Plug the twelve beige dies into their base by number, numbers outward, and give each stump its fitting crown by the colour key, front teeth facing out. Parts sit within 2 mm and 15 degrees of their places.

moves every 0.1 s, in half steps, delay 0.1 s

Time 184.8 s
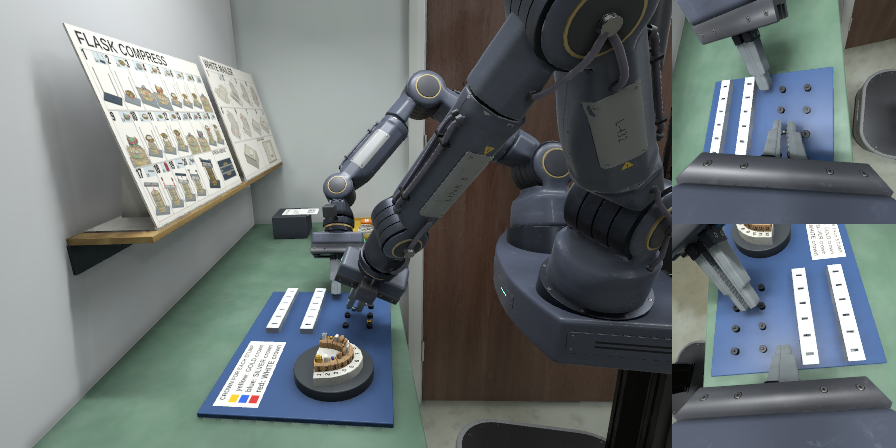C516 R497592431493581442401500512000e553494493 L505589412472580554591540489008e554482343

hold
hold
L500488500500500496500
L500476498498500492500
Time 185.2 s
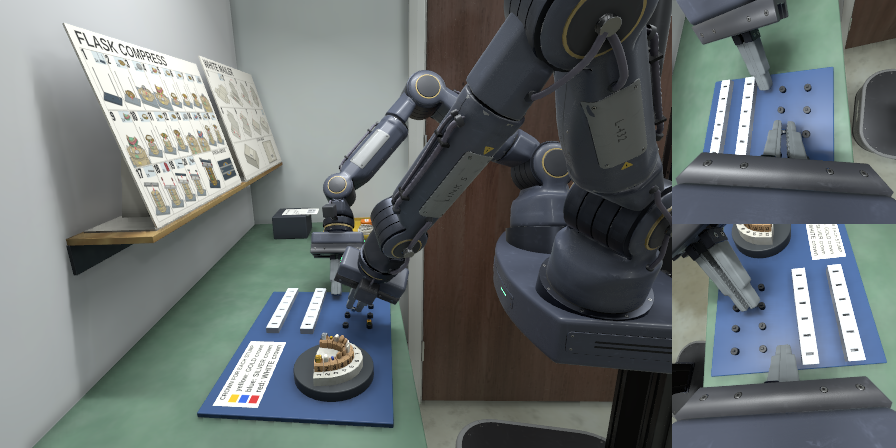C516 R497592431493581442401500512000e553494493 L505589412473580554591539489008e554482343

L497466486497510490500
L496460472497522488500e524484497
L493460446495538486500e517498483
L490460422493554486500
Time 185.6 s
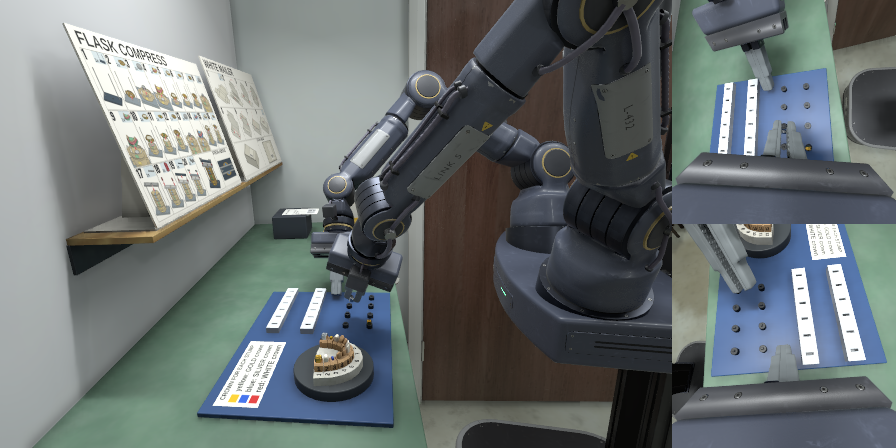C516 R497592431493581442401500512000e553494493 L505582408484582554592532478008e558478345

L487466405493568486500
L486476397491576488500
L486484391489578489500
L484490389489580491500
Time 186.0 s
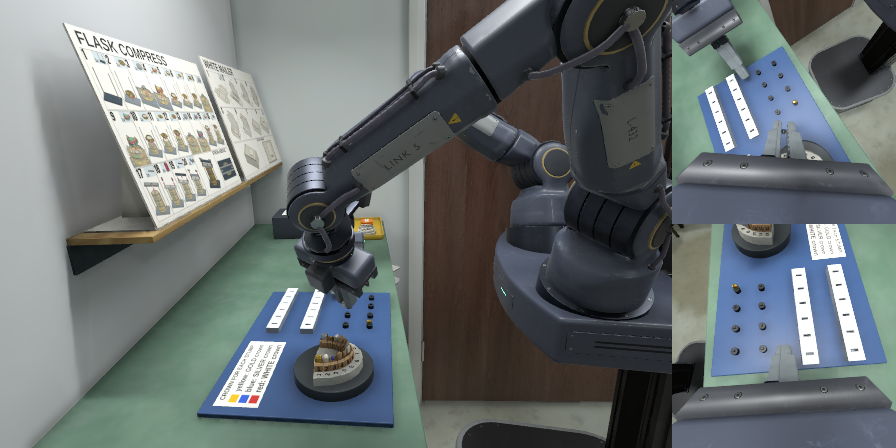C516 R497592431493581442401500512000e553494493 L502575388517586549573522435008e556482341

L484500401490572493500
L487508417492562496500
L491516440496546498500
L496522462498530500500e480530493
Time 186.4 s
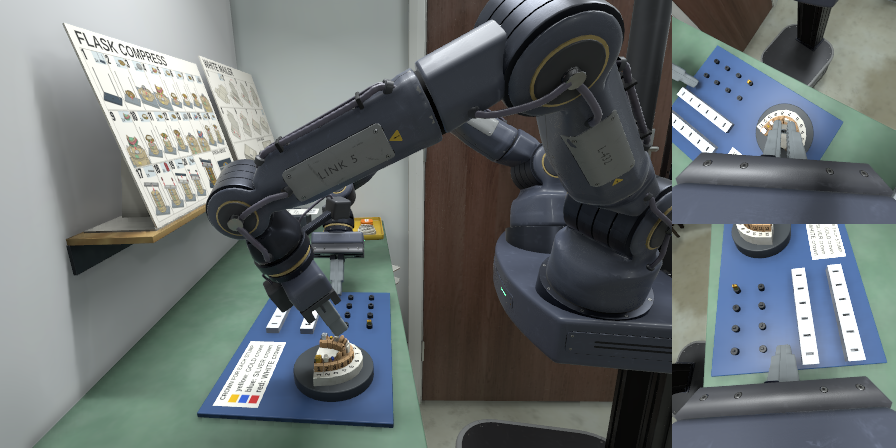C516 R497592431493581442401500512000e553494493 L499575368540587529535515407008e546491340

L499524484
L500522494500504500500
L500516500
hold
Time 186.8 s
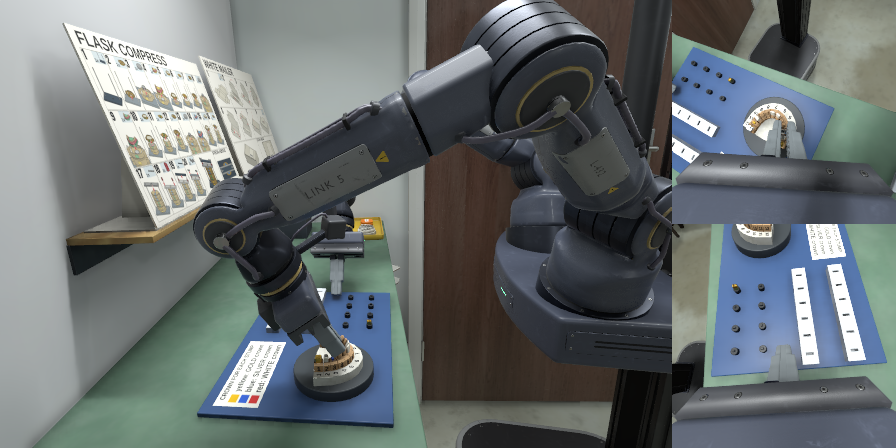C516 R497592431493581442401500512000e553494493 L498579364543587525526514405008e543496339

hold
hold
L502500502
L500504502
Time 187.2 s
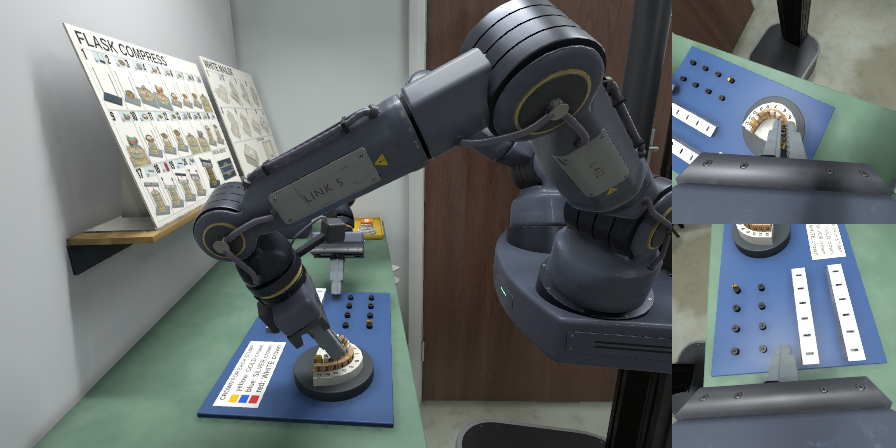C516 R497592431493581442401500512000e553494493 L498580365543587525526514405008e543497339

L500506502
L500506500
L502504502
L502502502500498502500
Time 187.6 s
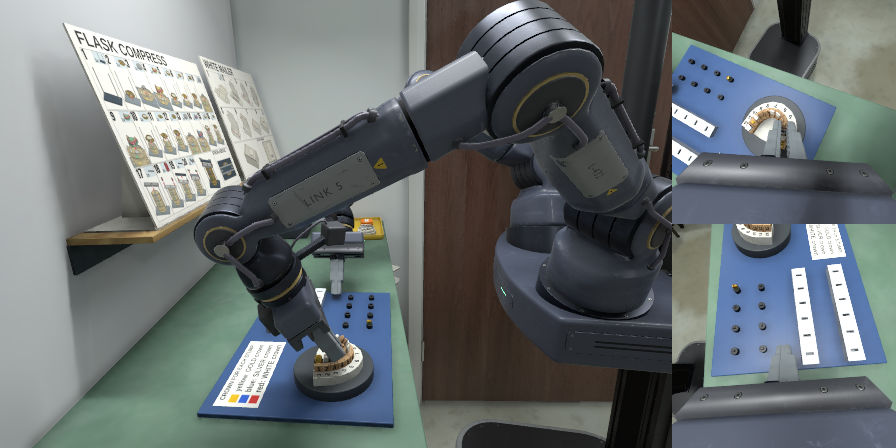C516 R497592431493581442401500512000e553494493 L498581365543587525526514405008e542497339

L500502500
L500504498500500500500
L500508498
L500510500
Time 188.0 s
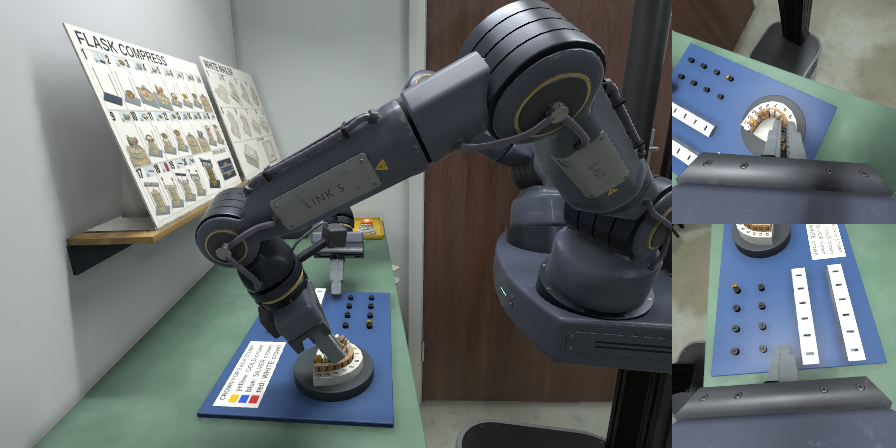C516 R497592431493581442401500512000e553494493 L498582365543587525527515405008e542497339

hold
hold
L502504500500500502510
L502498500500500502506
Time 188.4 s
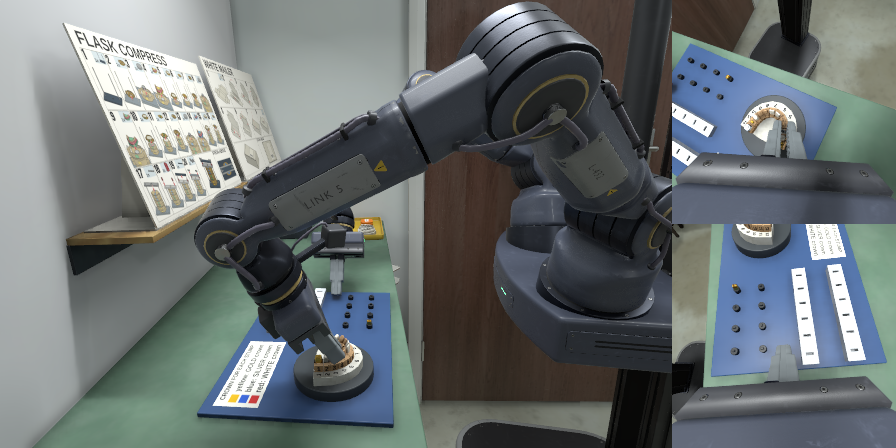C516 R497592431493581442401500512000e553494493 L498582365543587525527515405008e542498339

hold
hold
hold
hold
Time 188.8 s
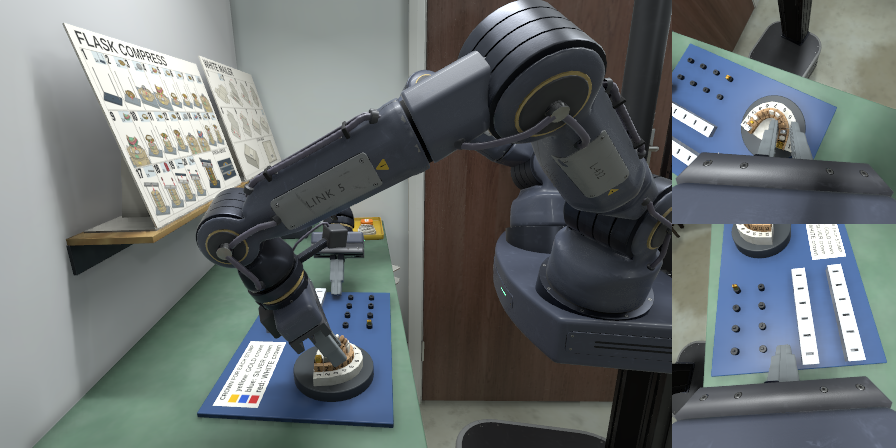C516 R497592431493581442401500512000e553494493 L498582365542587525526515405014e543497339

hold
hold
L500486502
L500474502500498500500
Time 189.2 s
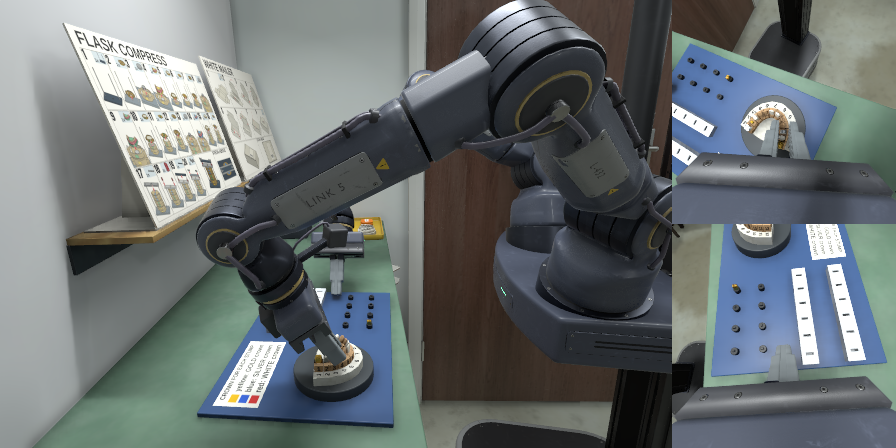C516 R497592431493581442401500512000e553494493 L498582365542587525526515405014e543497339

L505470512500490500500
L511474523498480498500
L519482545496462496500
L524488563492444494500
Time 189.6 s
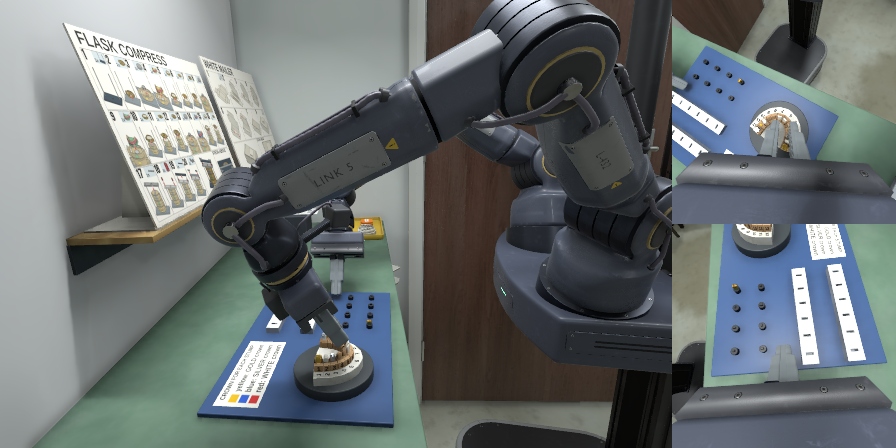C516 R497592431493581442401500512000e553494493 L499576368540587529536514408014e545493340

L530496578490432493500
L533504586491424490500
L533510588493422488500
L531514586495420488500
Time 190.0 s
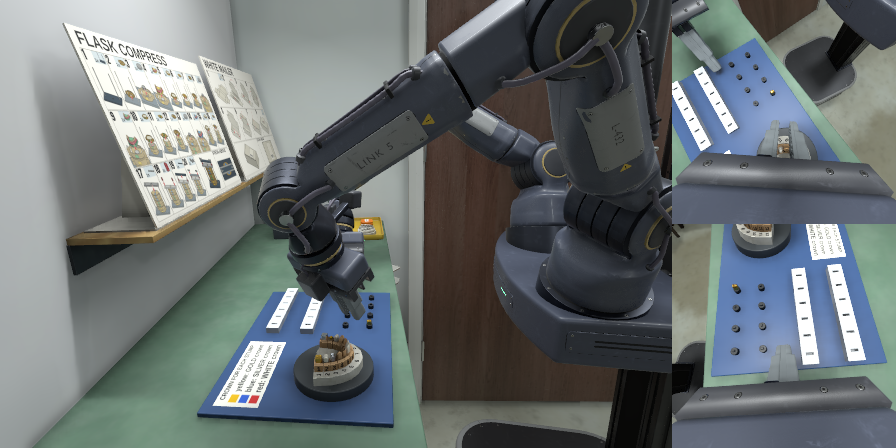C516 R497592431493581442401500512000e553494493 L505576384528587540577505436014e552484342

L527520579498428492500e527474511
L524528565500440498500
L517532545502458500500
L512532529502472500500
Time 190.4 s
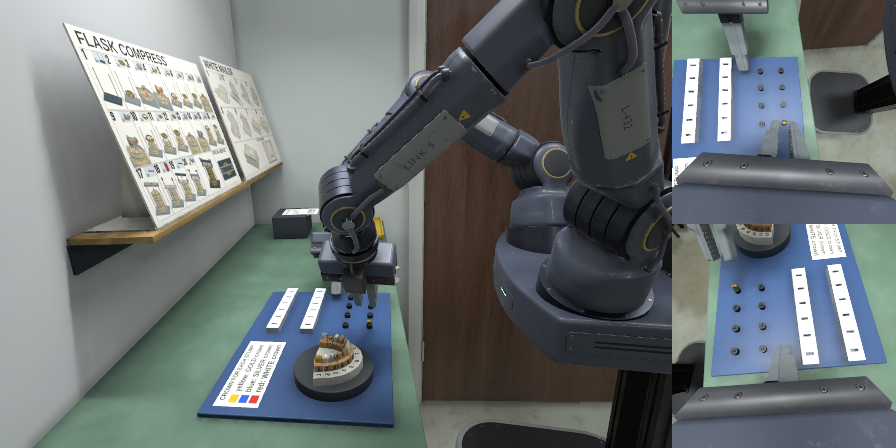C516 R497592431493581442401500512000e553494493 L511581400510587549598500479014e557478345

L505530512500486500500
L502526504
L500518502
L500506500
